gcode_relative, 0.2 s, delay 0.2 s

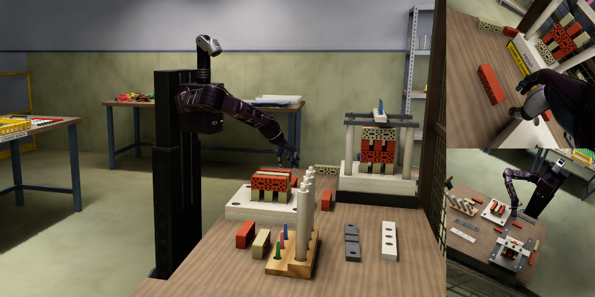R 496 -68 130, -1 -1 -100, 73 68 -1, 34, tips 12 16 104, 20 63 105, 5 63 106, -8 34 55, -18 33 50. Base. Camera 1197 -1747 586, -50 84 -21, 86 51 0

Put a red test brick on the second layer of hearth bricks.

G91 G1 X-1.3 Y20.6 Z-11.6 A0.1 B-0.5 C-8.0 S34.7
